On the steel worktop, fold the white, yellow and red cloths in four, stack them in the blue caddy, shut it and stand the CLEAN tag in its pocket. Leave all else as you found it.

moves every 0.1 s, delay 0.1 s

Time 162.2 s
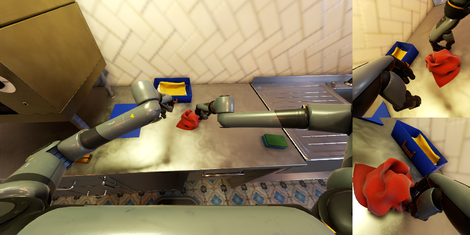C551 R537634360500600501456499590000t518541622i525559623m506552624r487540562e612548286 L490609345500600500461500408040t516481624i526425625m506425625r487460567e405590281 E500552

R502507499
R502504499t503526487r500501497
R503499499
R503489499e501487498
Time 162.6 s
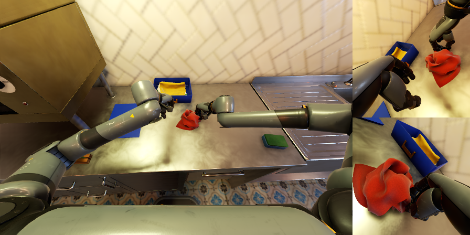C551 R537634359500600501456499590000t518541622i525558623m506552624r487541559e612547286 L490609345500600500461500408040t516481624i526425625m506425625r487460567e405590281 E500552

R503478500t503526487i499491496r500501499
R503468500500502500500i499491497m500486492
R504463499500504500500r500501499
R507461499500507500500
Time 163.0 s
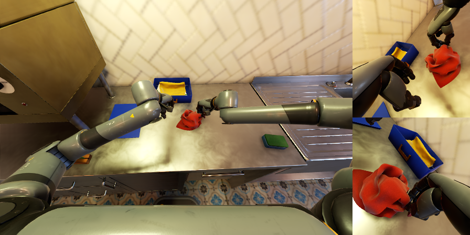C551 R538625359500600500457500590000t517543622i525558623m506551624r487542557e613541284 L490609345500600500461500408040t516481624i526425625m506425625r487460567e405590280 E500552

R510461499499510500500
R512462499499513499500
R513463498500516499500e504482488
R514464498500517500500e503482488
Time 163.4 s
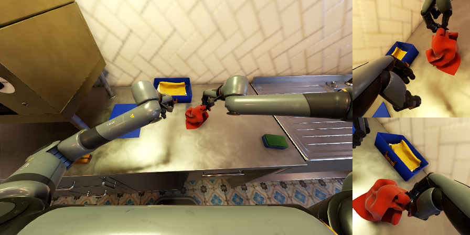C551 R542608358500600500471500596000t517543622i525558623m506551624r486543556e616533278 L490609345500600500461500408040t516481624i526425625m506425625r487460567e405590280 E500552

R514464498500516500500m500486492
R512468498500514499500i499490496
R509475498499512499500
R507483499499508500500m500486492
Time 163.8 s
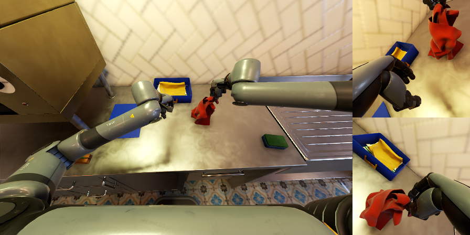C551 R548593357500600501495499600000t517543622i525558623m506551624r486543556e618526273 L490609345500600500461500408040t516481624i526425625m506425625r487460567e405590281 E500552

R504489500500504500500
R502495500500502499500
hold
hold
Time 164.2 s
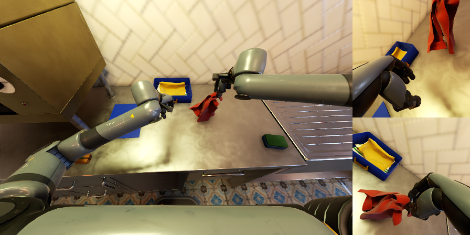C551 R551588357500600500503500600000t518543622i525558623m506551624r486543556e618525272 L490609345500600500461500408040t516481624i526425625m506425625r487460567e405590280 E500552

hold
hold
hold
hold
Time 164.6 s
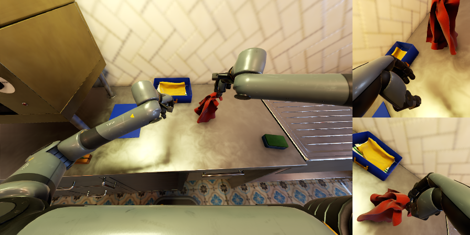C551 R550588357500600500503500600000t518543622i525558623m506551624r486543556e618525272 L490609345500600500461500408040t516481624i526425625m506425625r487460567e405590280 E500552

hold
hold
hold
hold
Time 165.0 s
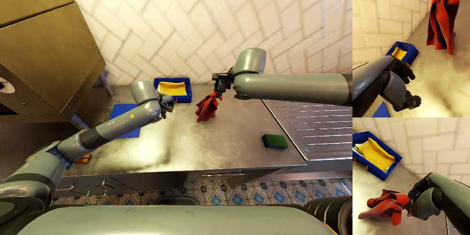C551 R550588357500600500503500600000t518543622i525558623m506551624r486543556e618525272 L490609345500600500461500408040t516481624i526425625m506425625r487460567e405590280 E500552

hold
hold
hold
hold
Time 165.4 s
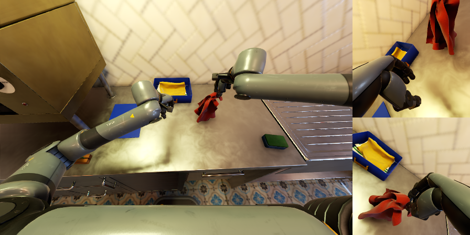C551 R550588357500600500503500600000t518543622i525558623m506551624r486543556e618525272 L490609345500600500461500408040t516481624i526425625m506425625r487460567e405590280 E500552

hold
hold
hold
hold
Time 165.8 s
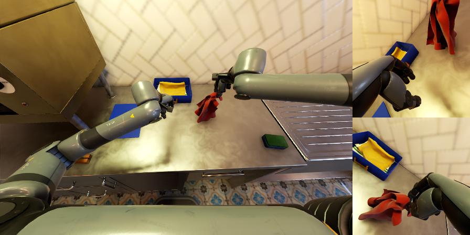C551 R550588357500600500503500600000t518543622i525558623m506551624r486543556e618525272 L490609345500600500461500408040t516481624i526425625m506425625r487460567e405590280 E500552

hold
hold
hold
hold
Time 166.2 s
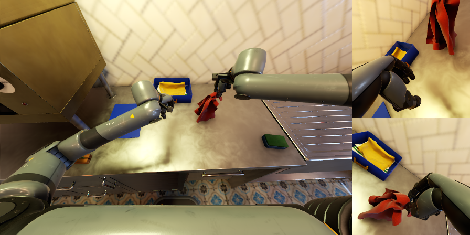C551 R550588357500600500503500600000t518543622i525558623m506551624r486543556e618525272 L490609345500600500461500408040t516481624i526425625m506425625r487460567e405590280 E500552

hold
hold
hold
R500499500500499500500 L500499501499500499500t501496500i500504500m500504500
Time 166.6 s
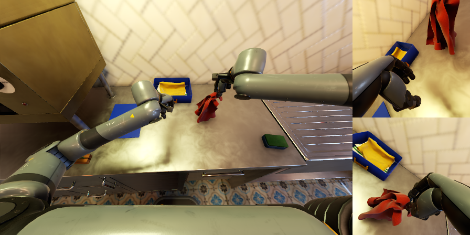C551 R550588357500600500503500600000t518543622i525558623m506551624r486543556e618525272 L490609345500600500461500408040t516481624i526425625m506425625r487460567e405590280 E500552

R499497499500497500500 L501499502499501498500t501492499i500503500m500503499
R499494498500494500500 L501498504498502496500t500497500i500501500m500502500
R498492498500492500500 L501496505496502494500t500495499i500502499m500503499
R498489497499489500500 L502494507495503492500t501489498i499507499m500507499r500500497
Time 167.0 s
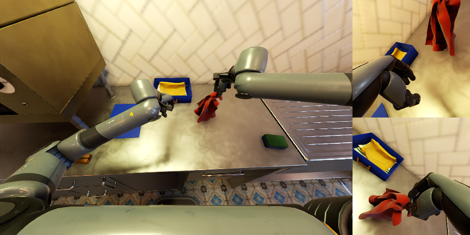C551 R550586356501600500497500600000t518543622i525558623m506551624r486543556e618524270 L490608347505600497459499409032t517476623i526428625m506428624r487460567e405590280 E500552

R497487496499485500500 L503494509494504490500t500501500i500501500m500500501r500500501
R498485496499483500500 L503493512493504489500m500498501r500500501
R497484495499482500500 L503492513493504488500
R497483495499481500500 L503492513493505487500
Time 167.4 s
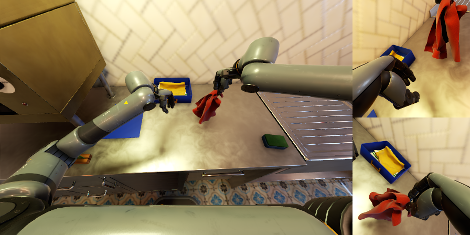C551 R549580355501600499474501597000t517543622i525558623m506551624r486543556e619522267 L492605351519597487453497412029t517475623i526430624m506430625r487460567e406590282 E500552

R497484495499481500500 L503492512492505487500
R497483496499481500500 L503492513492505487500
R497483496498481500500 L504492513493505487500
R497484495498481500500 L504493513493505487500
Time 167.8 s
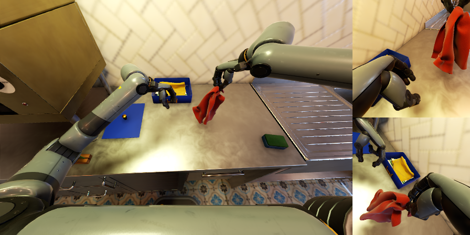C551 R548574353502600498451503587000t518543622i525558623m506551624r486543556e619521265 L494602355534591475447497415031t517477623i526429624m506429625r487460567e408590283 E500552

R497484495499481500500 L503493513492504487500
R497484495499482499500e496493503 L504493512492504488500
R496485495499482499500 L507494510492504488500
R495486495499481500500 L509494509491504488500
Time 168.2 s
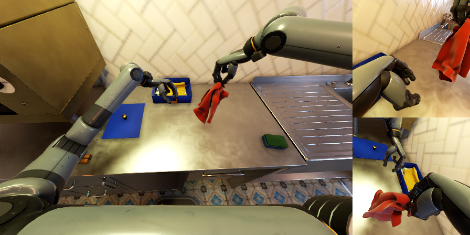C551 R546566350504600497426505567000t518543622i525558623m506551624r486543556e618518266 L497598361550577460440498420031t517477623i526429624m506429625r487460567e414590288 E500552

R495488496499481500500 L512495507491504489500
R496490496499481499500 L516497505490504490500
R496492496499481499500 L518498503489504490500
R495493496500481500500 L519498502489504491500
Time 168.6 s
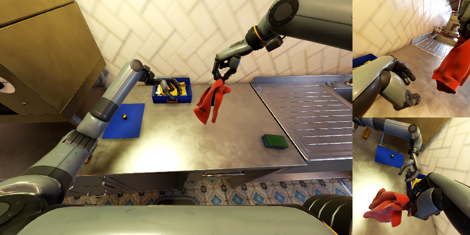C551 R545561348505600498412506546000t518543622i525558623m506551624r486543556e617518269 L502596363558563448435497424031t517477623i526429624m506429625r487460567e420590292 E500552

R494493495500481500500 L520499501489504491500
R495493495499481499500 L521499501489504491500
R495493496499481499500 L521499501488504491500
R494494497500482499500e491497512 L521499501488504491500
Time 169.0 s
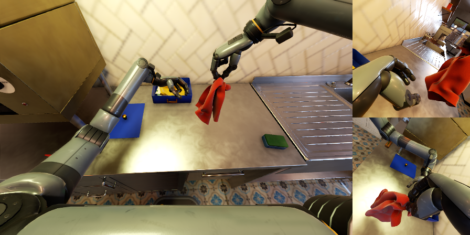C551 R542558346507600499402507519000t518543622i525558623m506551624r486543556e614518274 L511595363561544435429494430031t517477623i526429624m506429625r487460567e430588296 E500552

R494494496500482499500 L521499501489503491500
R495493496499483499500 L520499500490503492500
R495494496499485500500 L518499500490503493500
R496495497500487500500 L514499501492503494500
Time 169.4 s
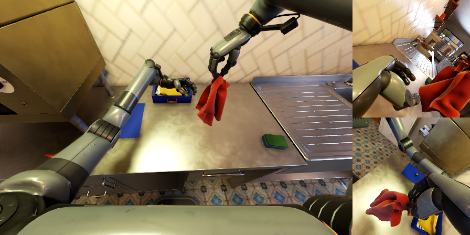C551 R540555345508600501401508491000t517543622i525558623m506551624r486543556e611517279 L520594363562524425424492435031t517477623i526429624m506429625r487460567e440586300 E500552

R498497498500490499500 L511499501494502495500
R498498498500493499500 L508499500496501497500
R498498498499496500500 L505500499498501498500
hold
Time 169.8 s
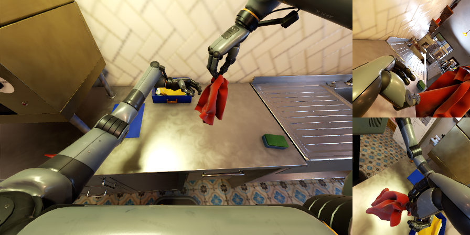C551 R539554344509600503403509476000t517543622i525558623m506551624r486543556e608518282 L526593363560511421421492439031t517477623i526429624m506429625r487460567e447583302 E500552

hold
hold
hold
R500500500
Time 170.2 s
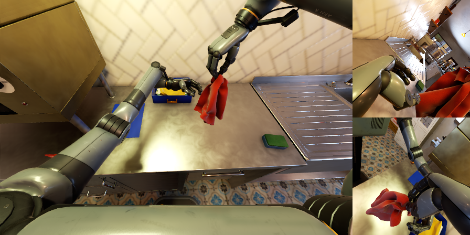C551 R538554344508600502404509474000t517543622i525558623m506551624r486543556e608518283 L526593363560510421421492439031t517477623i526429624m506429625r487460567e447582302 E500552

hold
hold
hold
hold
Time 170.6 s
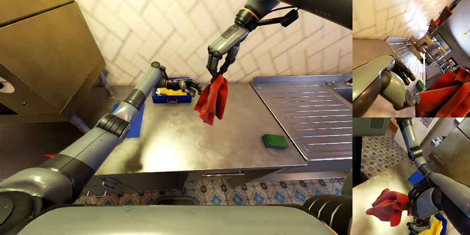C551 R539554344508600502404509475000t517543622i525558623m506551624r486543556e608518283 L526593363560510421421492439031t517477623i526429624m506429625r487460567e447582302 E500552

hold
hold
hold
hold
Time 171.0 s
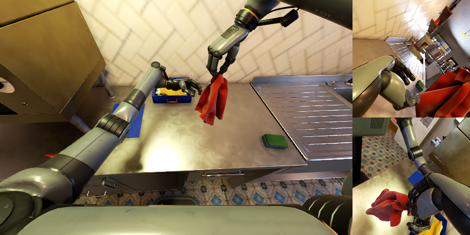C551 R539554344508600502404509475000t517543622i525558623m506551624r486543556e608518283 L526593363560510421421492439031t517477623i526429624m506429625r487460567e447582302 E500552

hold
hold
R499500499 L501500499i500501500m500501499
R497500497 L502500497500502500500m500501499
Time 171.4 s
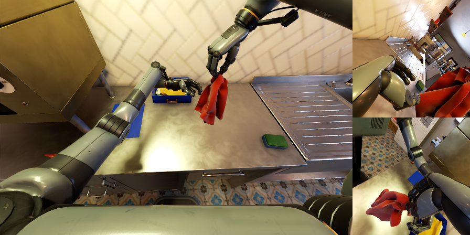C551 R538554344508600502404509475000t517543622i525558623m506551624r486543556e608518283 L526593363560510421421492439031t517477623i526429624m506429625r487460567e447582302 E500552

R494500495 L503501494501504499500m500501500
R492499493 L505501492502505498500t500499500
R490499491 L506502490503507498500
R488499489 L507502488503509498500
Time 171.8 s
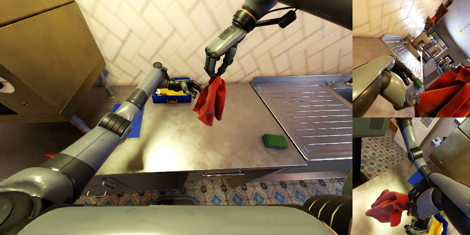C551 R536554341509600502404509475000t517543622i525558623m506551624r486543556e608517282 L528594360555511417417495444030t517477623i526430624m506430624r487460567e449581303 E500552

R487500488 L508503486503509497500
R487500488e499495498 L509503487503509497500
R488500490 L507502489503508498500
R491499492 L505501491502506499500
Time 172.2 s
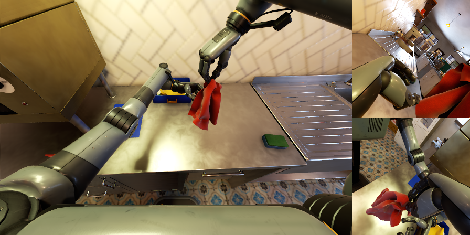C551 R530554336509600502404509475000t517544622i525558623m506551624r486543556e608516282 L531595354543513411410501457029t517476623i526430624m506430625r487460567e457575305 E500552

R494500495 L504501493501504499500
R496500497 L502500496501503499500
hold
hold
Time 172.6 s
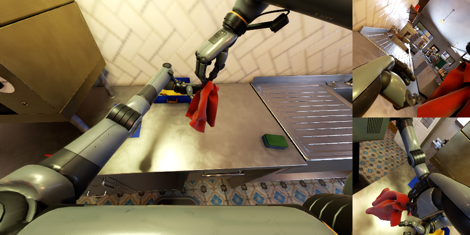C551 R528554334509600502404509475000t517544622i525558623m506551624r486543556e608516282 L532595351539513409408503461029t517476623i526430624m506430625r487460567e459573305 E500552

L500500500
hold
hold
hold
hold
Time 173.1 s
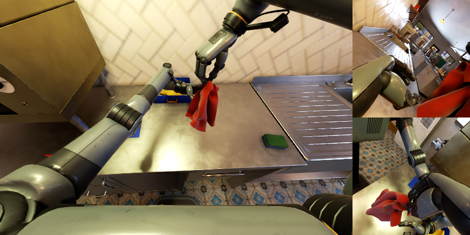C551 R528554334508600502404509475000t517544622i525558623m506551624r486543556e608516282 L532596351539514409408503461029t517476623i526430624m506430625r487460567e460573305 E500552

hold
hold
hold
hold
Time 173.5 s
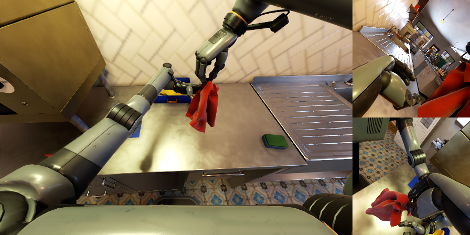C551 R528554334508600502404509475000t517544622i525558623m506551624r486543556e608516282 L532596351539514409408503461029t517476623i526430624m506430625r487460567e460573305 E500552

hold
hold
L500493497
L500486493
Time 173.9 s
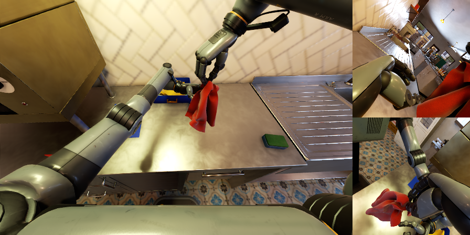C551 R528554334508600502404509475000t517543622i525558623m506551624r486543556e608516281 L532594351539514409408503461029t517476623i526430624m506430625r487460567e458575305 E500552

L499486490
L499487490e485515494
L501489488e484511495
L503493487e484510495
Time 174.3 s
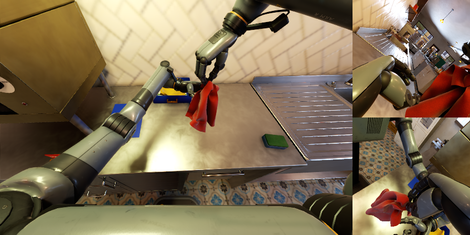C551 R528554334508600502404509475000t517544622i525558623m506551624r486543556e608516282 L532589348539514409408503461029t517476623i526430624m506430625r487460567e453582302 E500552

L503500487e488511495
L503505487
L503508489
L502512492
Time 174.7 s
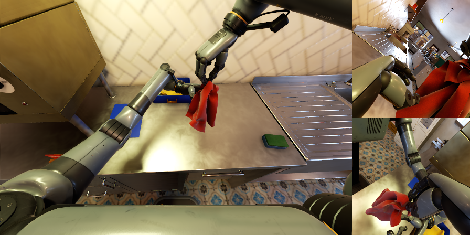C551 R528554334508600502404509475000t517544622i525558623m506551624r486543556e608516282 L534590341539514409408503461029t517476623i526430624m506430625r487460567e447587299 E500552

L502515493
L502516493
L502516492
L501515491
